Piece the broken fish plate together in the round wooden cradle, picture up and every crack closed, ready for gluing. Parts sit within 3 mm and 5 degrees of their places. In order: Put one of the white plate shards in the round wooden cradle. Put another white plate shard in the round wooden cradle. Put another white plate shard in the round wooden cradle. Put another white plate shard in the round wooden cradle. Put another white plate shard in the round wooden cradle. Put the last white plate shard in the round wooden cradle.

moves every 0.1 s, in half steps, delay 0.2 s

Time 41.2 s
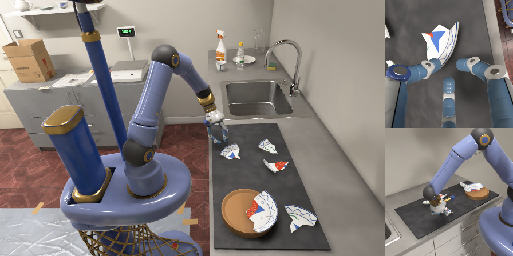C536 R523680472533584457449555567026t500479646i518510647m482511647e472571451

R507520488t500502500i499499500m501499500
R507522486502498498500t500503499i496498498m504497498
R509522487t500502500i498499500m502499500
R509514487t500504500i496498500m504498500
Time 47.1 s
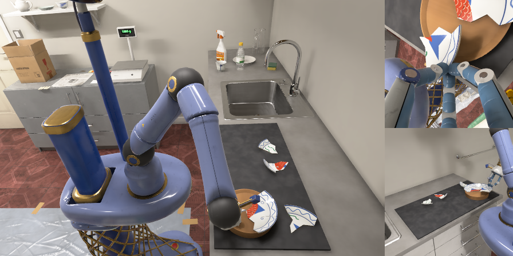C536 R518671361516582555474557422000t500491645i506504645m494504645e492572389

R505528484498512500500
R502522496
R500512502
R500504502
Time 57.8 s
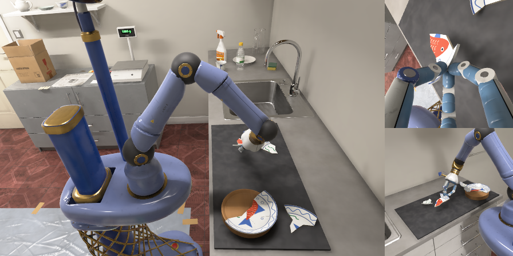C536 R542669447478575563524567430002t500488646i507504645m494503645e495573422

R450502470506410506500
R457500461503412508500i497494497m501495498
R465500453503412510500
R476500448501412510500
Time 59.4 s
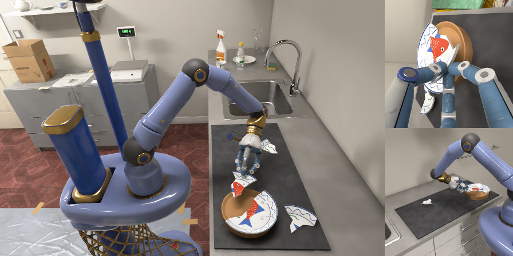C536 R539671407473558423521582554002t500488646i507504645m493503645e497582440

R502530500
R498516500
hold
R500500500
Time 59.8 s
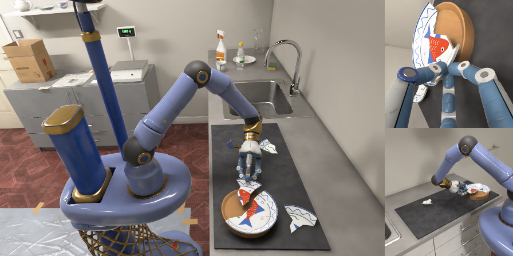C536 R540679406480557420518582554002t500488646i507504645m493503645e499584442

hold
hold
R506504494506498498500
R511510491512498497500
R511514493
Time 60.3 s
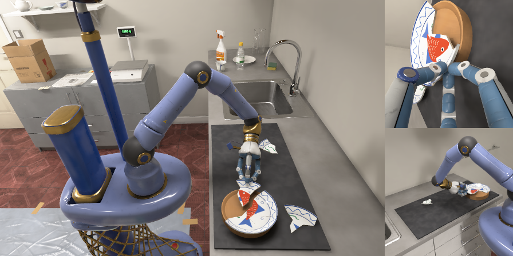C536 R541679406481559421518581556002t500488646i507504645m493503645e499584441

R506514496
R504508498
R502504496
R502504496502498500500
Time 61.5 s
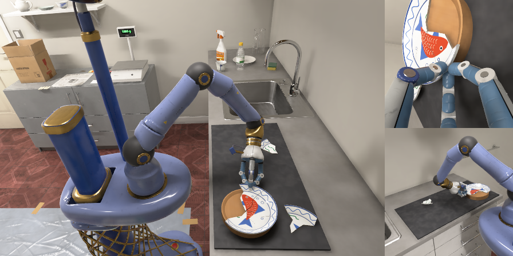C536 R543683404482562424518578560002t500488647i507504645m493503645e501585439

Rt500498500i502501500m498501500
Rt500498500i503501500m497501500
Rt500496499i506503500m495503500
Ri506503501m495503501
Ri505503501m495503502
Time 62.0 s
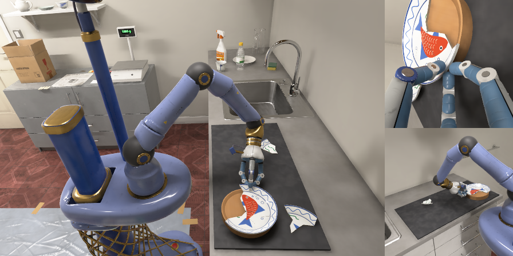C536 R543683404482562424518578560009t500485647i510505645m490505645e501585439

hold
R500498500t500497501i504503501m496503501
R502490504t500496500i504503500m496503500
R503478508
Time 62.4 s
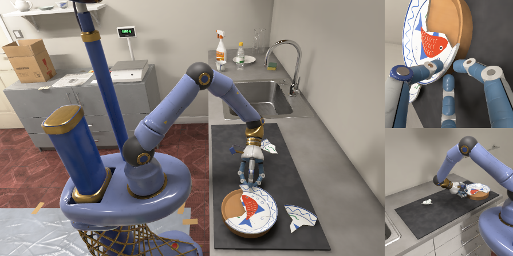C536 R543683404482562424518578560018t500482646i515508646m486508646e501585439

R509466511i502501500
R519462509502502500500
R540468497508506499500
R560480480512510497500m499500500
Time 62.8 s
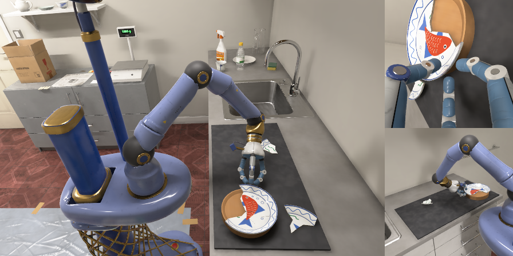C536 R545676407482563424518578560026t500478646i518510646m482510646e499583438

R581498458516512495500
R596514443519514493500
R603520435521516493500
R601520433523518492500
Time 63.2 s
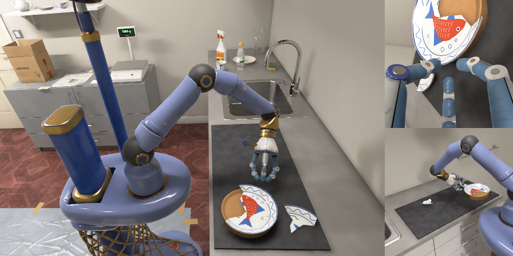C536 R562675399477572435526569567027t500478646i518510646m482510646e508589430

R590518440521516491500
R574516451517512491500
R548512467511506493500
R527508482504502494500
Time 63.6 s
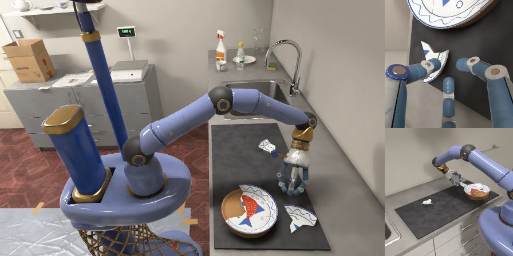C536 R582679387473582450538557573027t500478646i518510646m481510646e521607417

R513504493
R504500498500500498500
hold
R500500500
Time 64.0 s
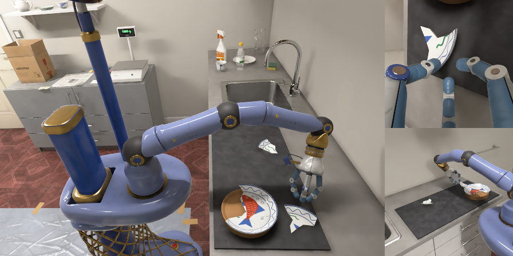C536 R586680385474584452540555573027t500478646i518510646m481510646e523611415

R500502500
R498504498
R496508494502500500500
R497516490502502498500
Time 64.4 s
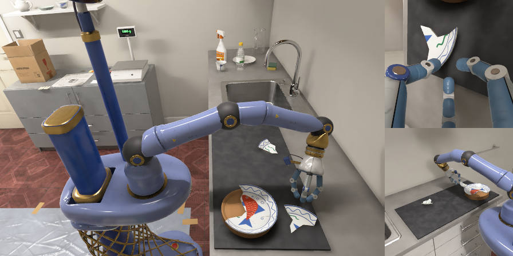C536 R585680385474584452540555573027t500478646i518510646m481510646e522611415

R495522486t500502500i499499500m502499500
R495524486i497498499m503499499
R493522485t500504498i493496497m507496497
R493516485502500498500t500503500i496498500m503498500
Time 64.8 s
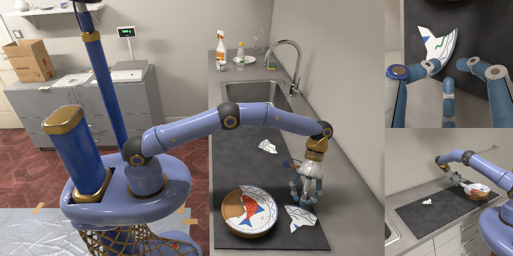C536 R585684382474584453541554573024t500480646i518510646m483510646e523611413

R491508487t500503501m502499501
R495502492500500500500i499500502m501500502
Rt500503501i497499501m503499501
R500500500t500505500i496498500m504498500
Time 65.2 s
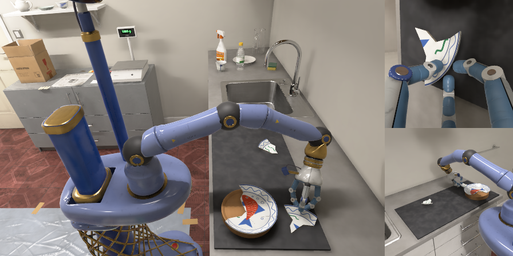C536 R583687380475585453542553574017t500483646i514508646m486508646e522609412

Rt500505500i495497500m505497500
Rt500505500i495497500m505497500
Rt500505500i495497500m505497500
Rt500502499i498498499m502499499
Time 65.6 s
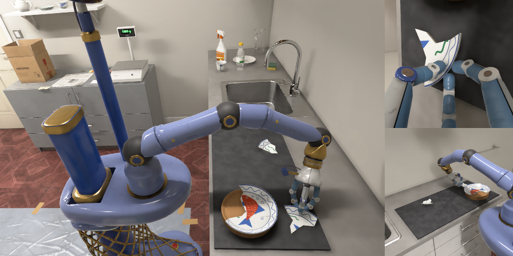C536 R583687380475585453542553574009t500487647i510506647m490506647e522609412

Rt500505497i495496496m505496496
Rt500508495i492493494m508494494
Rm507494495
R500498500t500509496
R500494500
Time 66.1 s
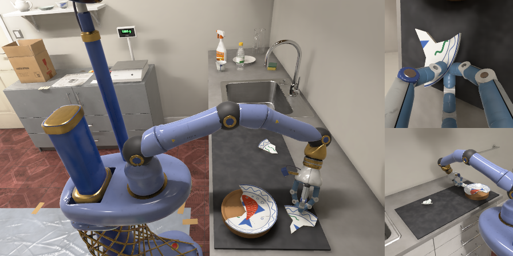C536 R583687380475585453542553574002t500489647i507505646m493505646e522609412

R500486500
R500478500t500508496i493494495m507495496
R500464500
R498452500
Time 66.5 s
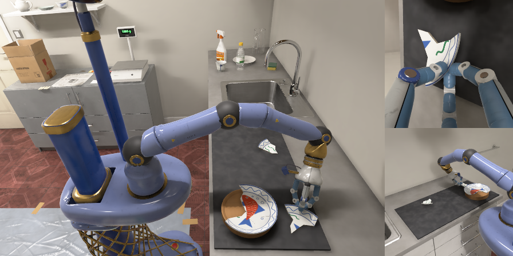C536 R583684380475585453542553574002t500489647i507505646m494505646e522608412

R498446498
R498444498
R500454500
R500468500
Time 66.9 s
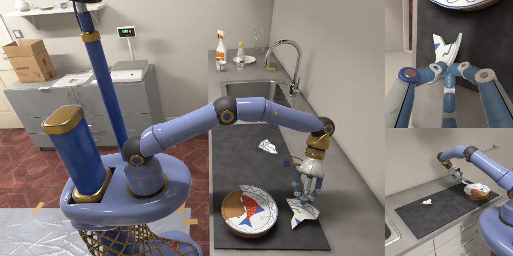C536 R583673379475585453542553574002t500489647i506504645m494505645e520603412

R500484500
hold
hold
hold
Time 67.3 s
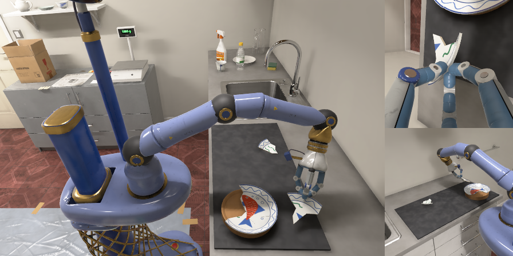C536 R583669379475585453542553574002t500489647i506504645m494505645e519602412

Ri493496496m506495496
hold
R496498496498494502500
R491498489496486502500
R482498477492474503500
R474498466488460503500
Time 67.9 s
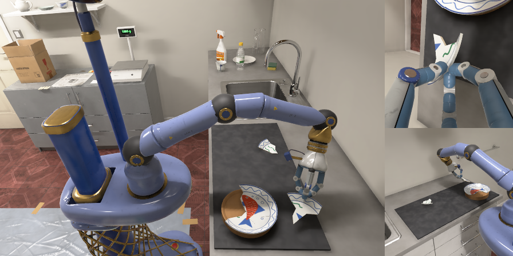C536 R582669378476584451537555575002t500489647i506505645m494505645e518600412

R465498453480444503500
R454498443476432502500
R450498440474428498500i493495496m507495496
R452498442476430496500
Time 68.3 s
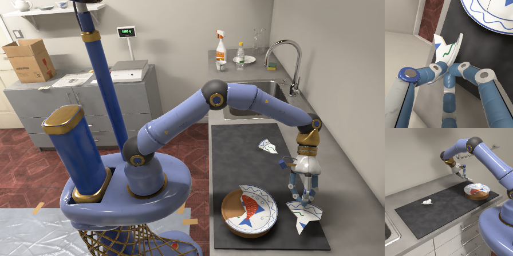C536 R576669368498575434506566575002t500489647i506505645m494505645e506583415

R457498453480440495500
R465498459482448495500
R472498468486460495500
R476500476492468495500
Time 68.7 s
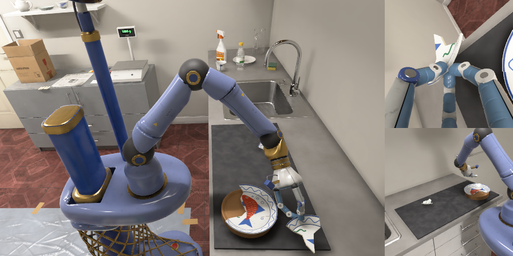C536 R568669356533563430477577559002t500489647i506505645m494505645e494572419

R479500478494474496500
R481502479494476496500
R485502481494478496500
R487500485494482496500
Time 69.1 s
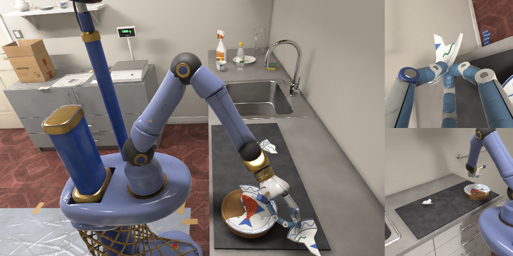C536 R564669352548559435469581551002t500489647i506505645m494505645e490569417

R491500489496486498500
R494500494498490498500
hold
hold
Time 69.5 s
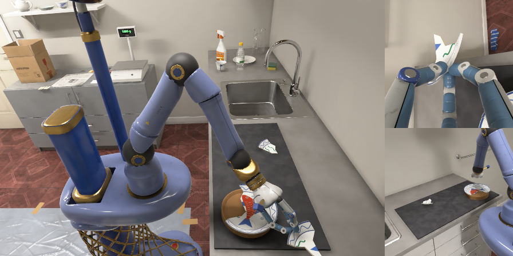C536 R562669349557555440466583544002t500489647i506505645m494505645e488567411

hold
B499501500
B495504500
B490508500
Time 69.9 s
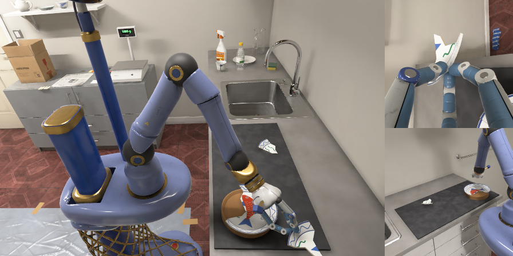C536 R562669349558555440466583543002t500489647i506505645m494505645e488567410

B485513500
B480518500
B476522500
B472525501
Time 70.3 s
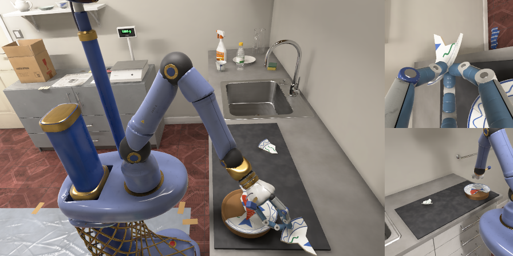C536 R555669356558555440466583543002t500489647i506505645m494505645e482567416

B469527501
B467529500
B466531500
B465532500
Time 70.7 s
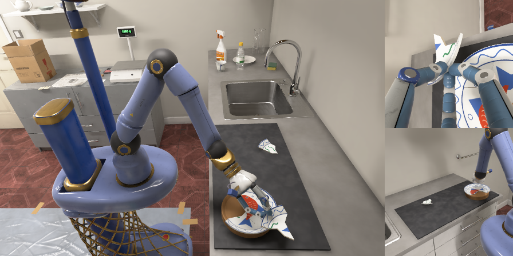C536 R544669368558555440466583543002t500489647i506505645m494505645e469567429

B465532501
B466531501
B468529500
B470526500
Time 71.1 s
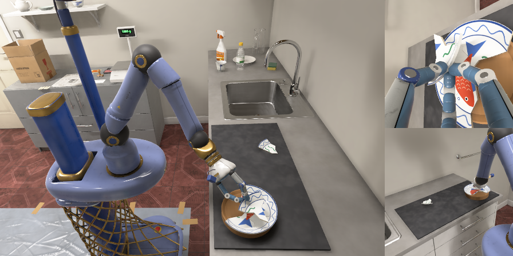C536 R527669384559555440466583543002t500489647i506505645m494505645e455567443

B473523500
B477520500
B482516501
B487512501
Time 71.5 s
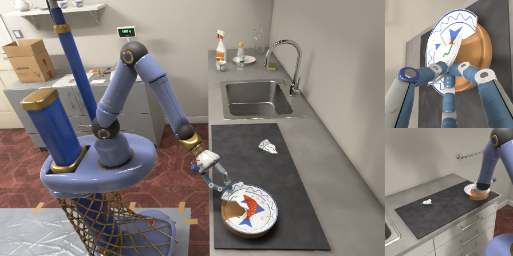C536 R518669393559555440466584543002t500489647i506505645m494505645e444567454

B493507500
hold
hold
hold
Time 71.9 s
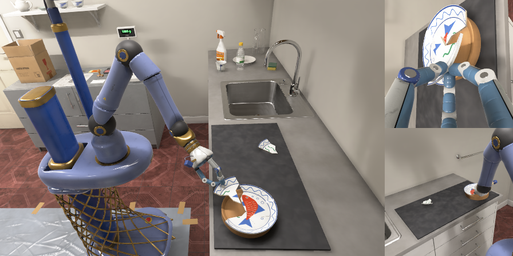C536 R514669397559555440466583543002t500489647i506505645m494505645e440567458

hold
R500520500
R500542500
R500546500
